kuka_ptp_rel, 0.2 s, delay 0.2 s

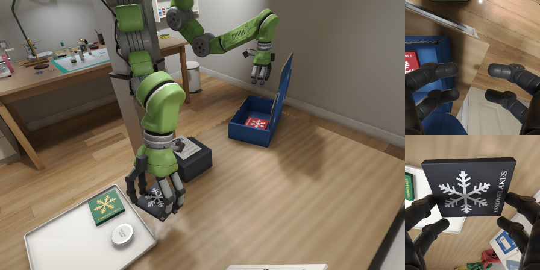R joints 42 5 30 82 115 132 89, 392 -572 124, -4 -34 -94, 100 -9 0, 86, tips 18 -53 146, 18 49 146, -18 42 146, -18 -41 145. L joints -3 -22 58 81 109 160 20, 435 179 123, 1 0 -100, 3 100 0, 33, tips 19 24 130, 18 -24 130, -18 -24 130, -18 24 130. Torso joints 749. Base. Camera 666 -798 554, -40 70 -59, 89 46 -6

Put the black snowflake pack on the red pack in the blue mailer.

R: PTP_REL {A1 -6.10, A2 -2.88, A3 0.96, A4 1.84, A5 0.20, A6 -0.68, A7 -0.83}
R: GRIP(70.4)
L: PTP_REL {A1 0.00, A2 0.57, A3 -1.44, A4 0.64, A5 0.67, A6 -0.73, A7 0.67}
L: GRIP(32.8)
SET_torso({t1 3.6})
